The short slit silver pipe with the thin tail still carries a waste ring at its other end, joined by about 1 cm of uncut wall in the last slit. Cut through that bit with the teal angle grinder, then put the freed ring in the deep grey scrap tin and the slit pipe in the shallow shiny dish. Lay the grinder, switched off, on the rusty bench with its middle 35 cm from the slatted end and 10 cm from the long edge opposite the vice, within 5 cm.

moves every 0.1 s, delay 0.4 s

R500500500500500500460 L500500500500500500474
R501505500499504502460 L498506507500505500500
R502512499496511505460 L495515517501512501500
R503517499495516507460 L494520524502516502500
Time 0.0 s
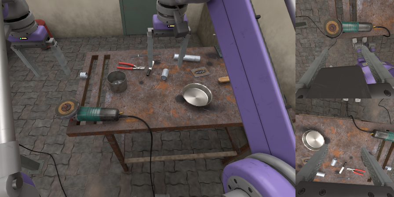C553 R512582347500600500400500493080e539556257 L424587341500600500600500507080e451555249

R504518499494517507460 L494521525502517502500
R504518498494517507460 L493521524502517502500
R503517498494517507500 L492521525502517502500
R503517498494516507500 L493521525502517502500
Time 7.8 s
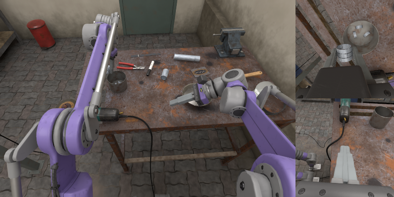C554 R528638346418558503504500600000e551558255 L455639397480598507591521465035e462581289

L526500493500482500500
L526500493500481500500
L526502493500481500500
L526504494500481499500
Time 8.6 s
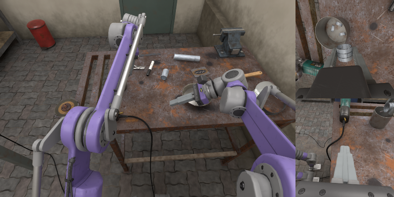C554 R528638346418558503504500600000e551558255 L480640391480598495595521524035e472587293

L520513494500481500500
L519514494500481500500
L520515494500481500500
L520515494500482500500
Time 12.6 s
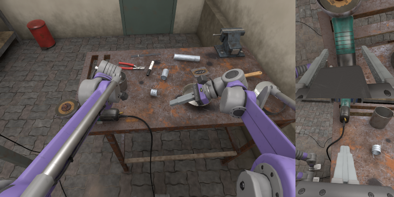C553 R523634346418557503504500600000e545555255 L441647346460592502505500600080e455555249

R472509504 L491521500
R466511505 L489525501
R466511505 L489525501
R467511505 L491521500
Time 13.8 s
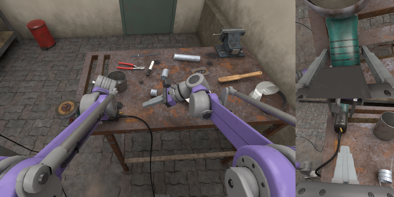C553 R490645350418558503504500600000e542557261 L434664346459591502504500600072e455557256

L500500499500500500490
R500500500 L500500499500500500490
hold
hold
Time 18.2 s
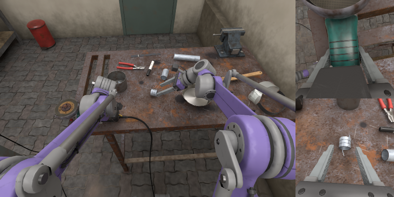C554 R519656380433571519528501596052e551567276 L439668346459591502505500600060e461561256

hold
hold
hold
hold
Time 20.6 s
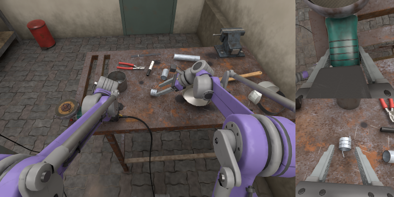C553 R510656381433572519528500596049e545565278 L433664347451587502504500600060e456558258

R496505501500500500460 L498494500500500516500
R499502500500500500465 L498493500500500516500
L499490500501500510500
L500485499500500505500
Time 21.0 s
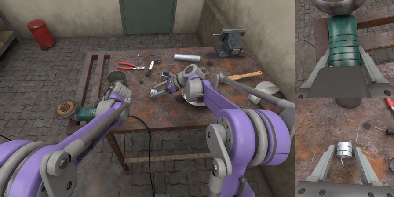C553 R505662382433572519528500596042e544567281 L432664346433575503504500600060e458560262

R499503500 L501480499
R499505500 L502473500500500502500
L502472500
L501475500
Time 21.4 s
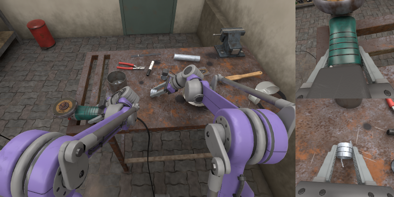C553 R505662382433572519528501596035e544567281 L431661347422563503504500600060e461562267

L500483500
hold
hold
hold
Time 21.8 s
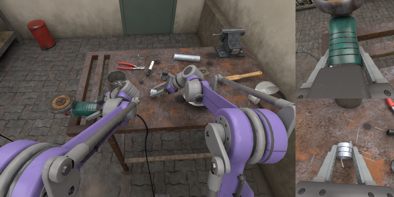C553 R505662383433572520528500596035e544567282 L431651347422562503504500600060e459559261

hold
L501496500500500502500
hold
hold
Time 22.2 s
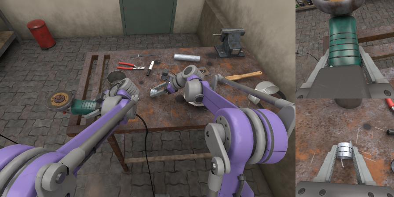C553 R505662383433572520528500596035e544567282 L431650347422562503504500600060e459559260

hold
hold
hold
hold
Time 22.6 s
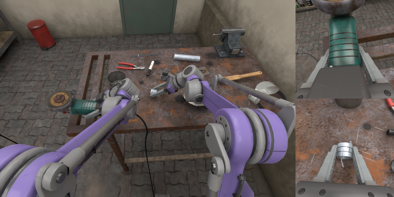C553 R505662383433572520528500596035e544567282 L431649347421562503504500600060e459559260

hold
hold
hold
hold
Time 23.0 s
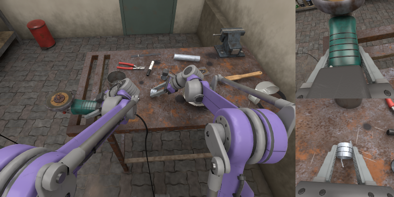C553 R505662383433572520528500596035e544567282 L431649347421562503504500600060e459559260

hold
hold
hold
hold
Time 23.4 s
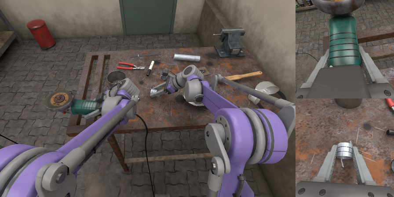C553 R505662383433572520528500596035e544567282 L431649347421562503504500600060e459559260

hold
hold
hold
hold
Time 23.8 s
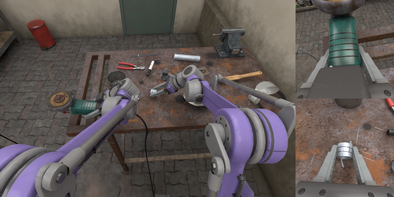C553 R505662383433572520528500596035e544567282 L431649347421562503504500600060e459559260

hold
hold
hold
hold
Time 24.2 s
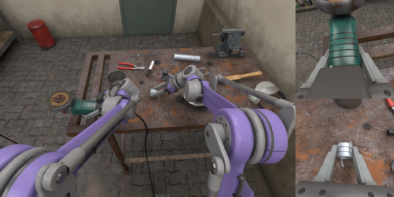C553 R505662383433572520528500596035e544567282 L431649347421562503504500600060e459559260

hold
hold
L507493503496506504500
L512489505493513506500
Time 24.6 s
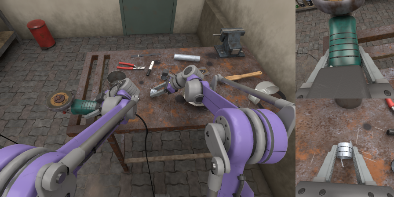C553 R505662383433572520528500596035e544567282 L431649347421562503504500600060e459559260

L514487506493515507500
L513487505493514507500
L513488505492514507500
L512488505492514507500
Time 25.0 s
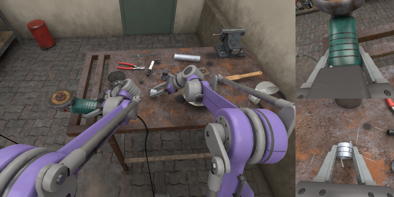C553 R505662383433572520528500596035e544567282 L433648347420560507511504599060e460559260

L513488505493514507500
L513489505493514508500
L513489505493514508500
L513489505493513508500
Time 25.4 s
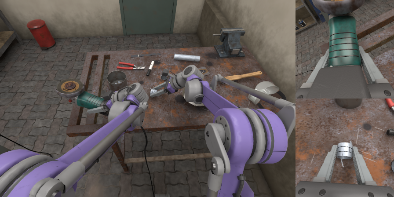C553 R505662383433572520528500596035e544567282 L439644350418553520535519592060e460558256

L513490505493513509500
L513491506493513510500
L513491505493513510500
L513491505494512510500
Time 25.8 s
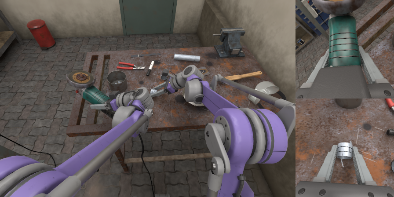C553 R505662383433572519528500596035e544567282 L443640352418548531550532581060e460557254

L513492505494512510500
L513493505494512510500
L513493505494512511500
L513493505494512511500
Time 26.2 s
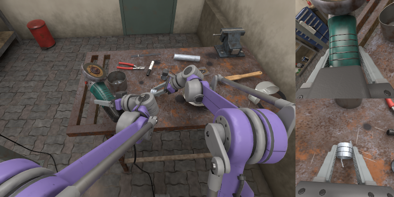C553 R505662383433572520528500596035e544567282 L449637355420540544560550563060e461556253

L513495505494512511500
L513495504494511512500
L514495504494511512500
L514496505494511512500
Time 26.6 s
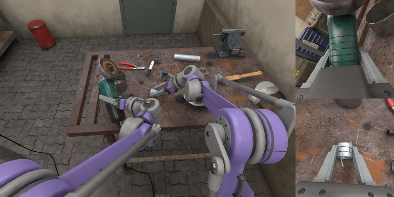C553 R505662383433572519528500596035e544567282 L455636357424534555561565545060e461556252

L513497505495511512500
L513497505495511512500
L513497504495510513500
L513498504495510513500
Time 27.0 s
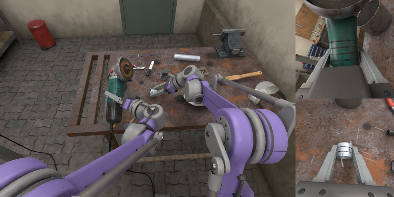C553 R505662383433572519528500596035e544567282 L460635359428528564556578529060e462557253

L513499504495510513500
L513499505495510514500
L513499505495509514500
L513499504495509514500
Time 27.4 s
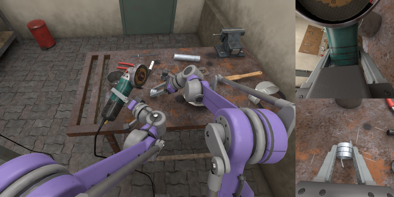C553 R505662383433572519528500596035e544567282 L466635361435520573543589514060e464557255

L513499504495509515500
L513499504496509515500
L513500504496509515500
L512500504496508515500
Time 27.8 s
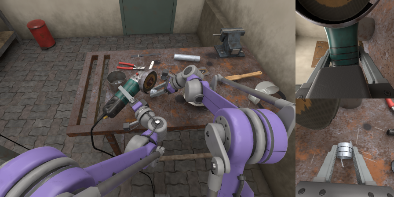C553 R505662383433572519528500596035e544567282 L472636363442514581525597501060e466558257

L508499503497505511500
L503498501
hold
hold
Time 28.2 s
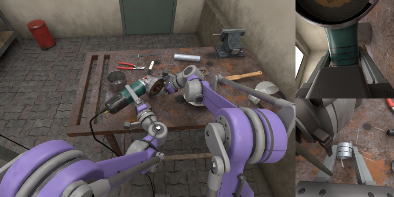C553 R505662383433571519528501596035e544567282 L477637365452507587503600494061e468560260

hold
L500497500499501501500
hold
hold
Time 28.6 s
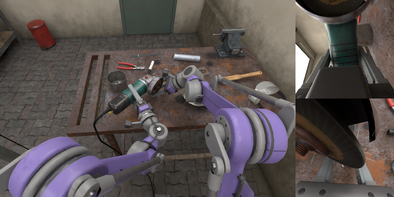C553 R505663382433571519528500596035e544567282 L479637365453505588497600493061e469561262

hold
hold
hold
hold
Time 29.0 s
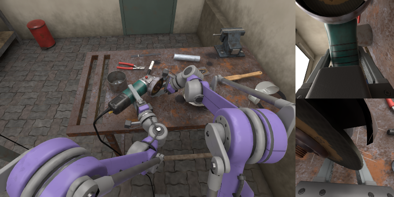C554 R510666383433571519528500596035e549571282 L484640365453506588497600492061e475564262

hold
hold
hold
hold
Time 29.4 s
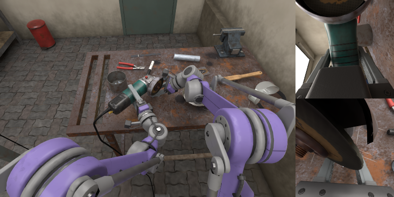C554 R510666383433571519528500596035e549571282 L484640365453506588497600492061e475564262

hold
hold
hold
hold
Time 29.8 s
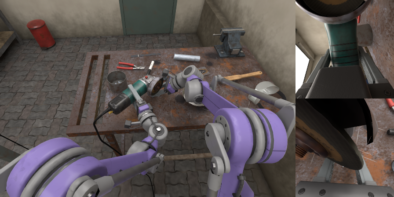C554 R510666383433571519528500596035e549571282 L484640365453506588497600492061e475564262

L500499500500496501500
L500499500501491502500
L501499501501489503500
L500499501501489503500
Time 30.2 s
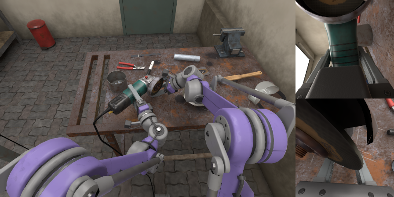C554 R510666383433571519528500596035e549571282 L484640365453506588497600492061e475564262

L500500501501490502500
L500500500502490502500
L500499500502490502500
L501499500502489502500
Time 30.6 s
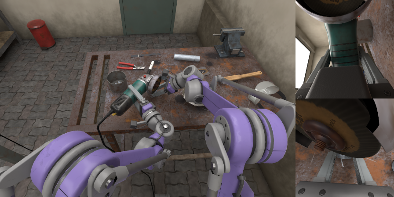C554 R510666383433571519528500596035e549571282 L484641365441503581496600494061e479567266

L501499500502489502500
L501499500502490502500
hold
L500498500
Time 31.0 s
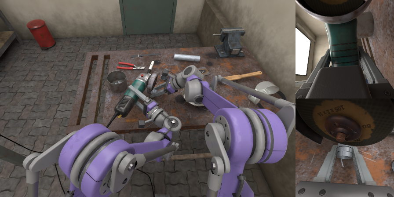C554 R510666383433571519528500596035e549571282 L484642365429499570494600495061e484571271

hold
L499498500501500499500
hold
L500497500
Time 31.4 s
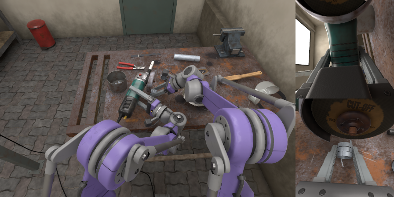C554 R510666383433571519528500596035e549571282 L484642365421497561493600496060e488576275

hold
hold
hold
hold
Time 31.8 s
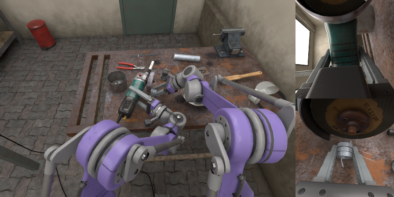C554 R510666383433571519528500596035e549571282 L484642365421497561494600497060e488575275

hold
hold
hold
hold
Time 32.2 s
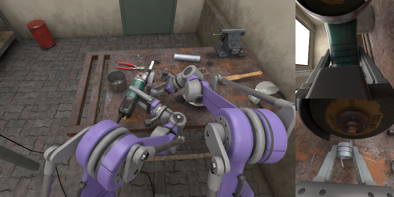C553 R505663383433571519528500596035e544567282 L479639365421497561494600497060e482572275

hold
hold
hold
hold
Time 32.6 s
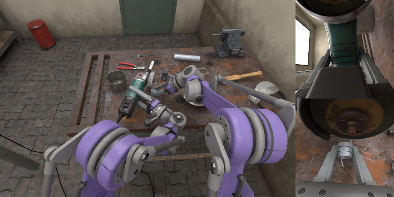C553 R505663383433571519528500596035e544567282 L479639365421497561494600497060e482572275

hold
hold
hold
hold
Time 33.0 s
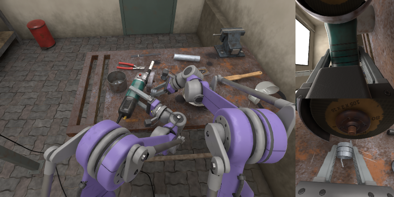C553 R505663383433571519528500596035e544567282 L479639365421497561494600497060e482572275

L501499499
L502501497501499500500
L503502496
L503502496500499500500
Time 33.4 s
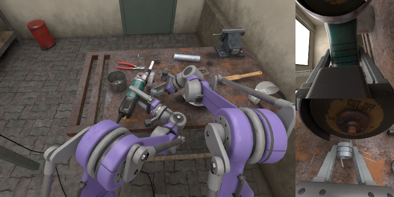C553 R505663383433571520528500596035e544567282 L479639365421497561494600497060e482572275

L503502495500499500500
L503501496501499500500
L502500498
hold
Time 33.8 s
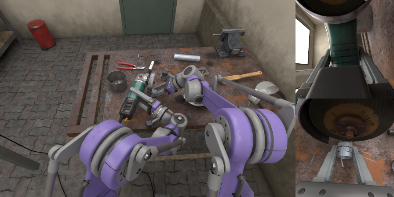C553 R505663383433571519528500596035e544567282 L480640364420497560493600497060e483573276

hold
hold
hold
hold
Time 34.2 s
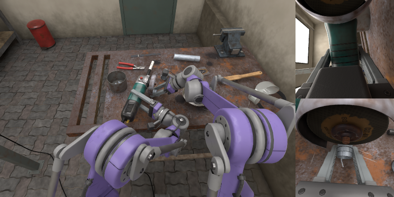C554 R510666383433571519528500596035e549571282 L486645362420497559493600496060e491577276

hold
hold
hold
hold
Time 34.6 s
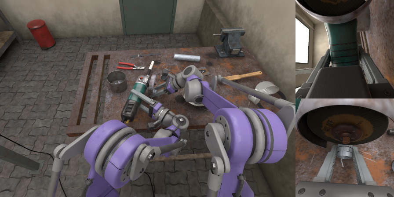C553 R505663383433571520528500596035e544567282 L481642362420497559493600496060e485574276

hold
hold
L500499499
L500501499
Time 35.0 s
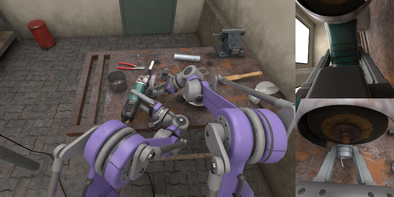C553 R505663383433571520528500596035e544567282 L481642362420497559493600496060e485574276

L501501499
L500501500
L500500500500500500500
hold
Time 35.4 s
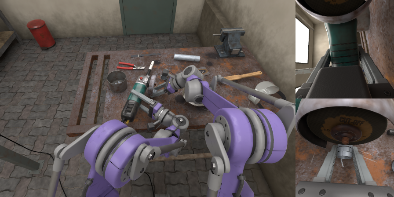C553 R505663383433571519528500596036e544567282 L481643362420497559493600496060e485575277

hold
hold
R500502501501500500500
hold
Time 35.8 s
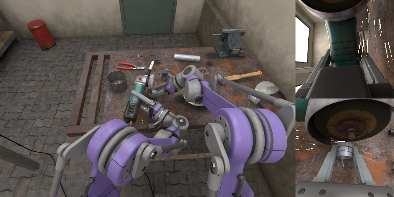C553 R504663382433572518527501596036e544567282 L481643362419497559494600498061e486575277

hold
hold
hold
L500495500
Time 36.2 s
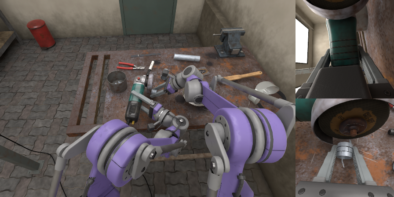C553 R505663382433572519528501596035e544567282 L481643362420497559494600496060e486575277

L500492499
L500491499
L500492500
L500494501
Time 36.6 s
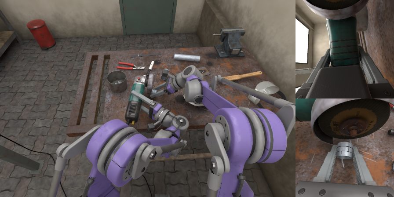C553 R505663382433572519528501596035e544567282 L481643362420497559494600496060e486575277

L500496500
hold
hold
hold
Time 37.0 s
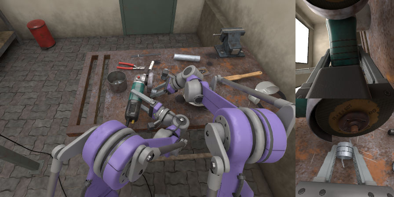C553 R505663382433572519528501596035e544567282 L481641362420497559494600496060e485574276

hold
hold
hold
hold
